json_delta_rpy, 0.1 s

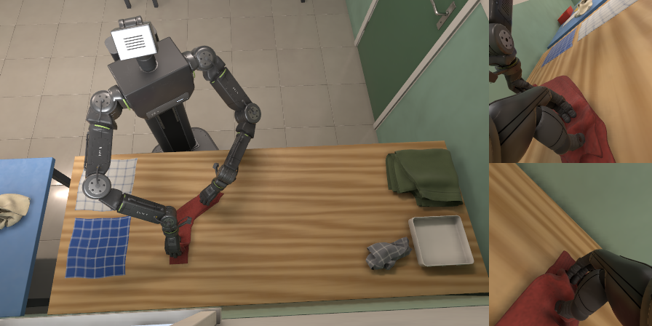R 600 -265 795, 0 0 -100, 87 -50 0, 35, tips 12 12 104, 18 60 105, 3 60 105, -10 61 102, -24 62 92. L 467 -42 796, 0 -5 -100, -4 100 -5, 26, tips 13 -18 104, 18 -57 105, 4 -56 105, -11 -56 102, -23 -58 92. Base. Camera 909 -119 2217, -32 20 -92, 54 84 0

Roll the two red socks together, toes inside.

{"right": {"position": {"x": 1.4, "y": -0.9, "z": 0.0}, "grip": 0.58, "thumb": {"thumb_x": 0.1, "thumb_y": -0.9, "thumb_z": 0.1}, "index": {"index_x": 0.1, "index_y": 1.0, "index_z": -0.1}, "ring": {"ring_x": 0.0, "ring_y": 1.4, "ring_z": 0.0}, "little": {"little_x": 0.0, "little_y": 1.2, "little_z": 0.0}}, "left": {"position": {"x": -0.3, "y": 0.7, "z": 0.0}, "grip": 0.37, "thumb": {"thumb_x": -0.2, "thumb_y": -1.8, "thumb_z": 0.3}, "little": {"little_x": 0.5, "little_y": -1.2, "little_z": 0.0}}}
